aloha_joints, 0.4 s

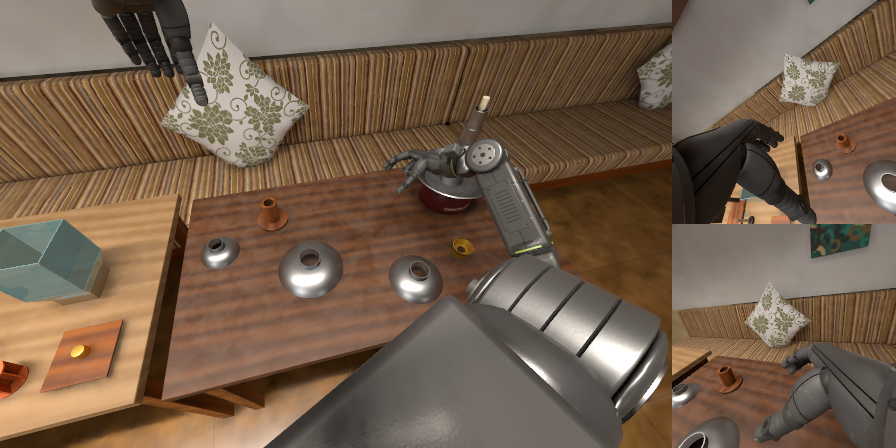R joints -15 43 41 104 85 -67 20, 436 -455 245, 30 69 -65, 92 -38 2, 74, tips 13 -4 105, 20 83 105, 5 82 106, -8 34 55, -18 33 50. L joints 151 -1 -116 82 -61 70 -108, 470 -92 544, 0 0 -100, -100 0 0, 81, tips 13 10 103, 18 -89 104, 3 -90 105, -11 -90 102, -24 -88 86. Torso joints 723. Camera 115 -47 668, 52 -37 -77, -58 -81 0
[2.634, -0.017, -2.025, 1.428, -1.060, 1.219, -1.887, 1.00, 0.013, 0.010, 0.103, 0.018, -0.089, 0.104, 0.003, -0.090, 0.105, -0.011, -0.090, 0.102, -0.024, -0.088, 0.086, -0.265, 0.755, 0.715, 1.808, 1.485, -1.167, 0.352, 0.91, 0.013, -0.004, 0.105, 0.020, 0.083, 0.105, 0.005, 0.082, 0.106, -0.008, 0.034, 0.055, -0.018, 0.033, 0.050, 0.723]

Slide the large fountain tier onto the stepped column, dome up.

[2.635, -0.017, -2.025, 1.429, -1.059, 1.219, -1.886, 1.00, 0.013, 0.010, 0.103, 0.018, -0.089, 0.104, 0.003, -0.090, 0.105, -0.011, -0.090, 0.102, -0.024, -0.088, 0.086, -0.094, 0.770, 0.325, 1.775, 1.449, -1.153, 0.167, 0.92, 0.013, -0.004, 0.105, 0.020, 0.082, 0.105, 0.005, 0.082, 0.106, -0.008, 0.034, 0.055, -0.018, 0.033, 0.050, 0.723]
